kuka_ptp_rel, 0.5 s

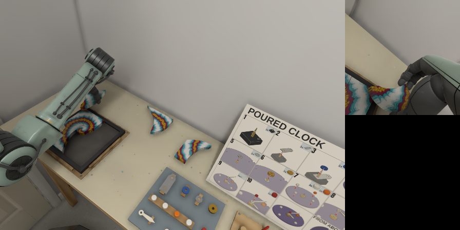R joints 5 13 95 35 -89 -75, 602 73 69, 16 -3 -99, 31 95 2, 60, tips 20 16 149, 31 94 150, 7 97 150, -14 51 67. Torso joints 759. Base. Camera 101 -402 666, 67 16 -73, 35 -93 12

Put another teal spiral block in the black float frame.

PTP_REL {A1 6.20, A2 -13.98, A3 17.03, A4 -9.03, A5 7.53, A6 18.93}
GRIP(45.3)
